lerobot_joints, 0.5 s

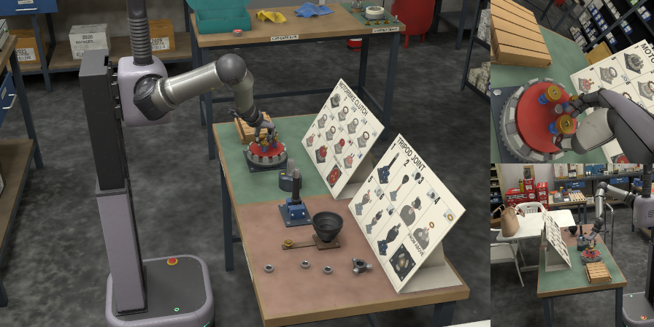R joints 122 21 34 119 38 31 -76, 458 -7 95, -1 0 -100, 89 45 0, 36, tips 13 15 104, 20 63 105, 6 64 105, -8 34 56. Torso joints 799. Base. Camera 97 -1825 1123, 13 85 -52, 99 -17 -2
{"j1.pos": 121.5, "j2.pos": 21.2, "j3.pos": 34.2, "j4.pos": 119.5, "j5.pos": 38.1, "j6.pos": 31.0, "j7.pos": -75.7, "grip.pos": 44, "thumb_x.pos": 12.9, "thumb_y.pos": 14.9, "thumb_z.pos": 104.5, "index_x.pos": 20.1, "index_y.pos": 63.2, "index_z.pos": 105.5, "middle_x.pos": 5.7, "middle_y.pos": 63.6, "middle_z.pos": 105.0, "ring_x.pos": -8.5, "ring_y.pos": 33.7, "ring_z.pos": 55.5, "t1.pos": 798.5, "forward.pos": 0.0, "left.pos": 0.0, "turn_left.pos": 0.0}

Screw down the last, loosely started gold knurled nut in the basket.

{"j1.pos": 119.5, "j2.pos": 15.2, "j3.pos": 25.4, "j4.pos": 94.5, "j5.pos": 12.8, "j6.pos": -34.7, "j7.pos": -108.2, "grip.pos": 44, "thumb_x.pos": 13.0, "thumb_y.pos": 14.4, "thumb_z.pos": 104.4, "index_x.pos": 20.1, "index_y.pos": 63.1, "index_z.pos": 105.5, "middle_x.pos": 6.2, "middle_y.pos": 64.1, "middle_z.pos": 105.1, "ring_x.pos": -8.4, "ring_y.pos": 33.8, "ring_z.pos": 55.6, "t1.pos": 798.3, "forward.pos": 0.0, "left.pos": 0.1, "turn_left.pos": 0.0}
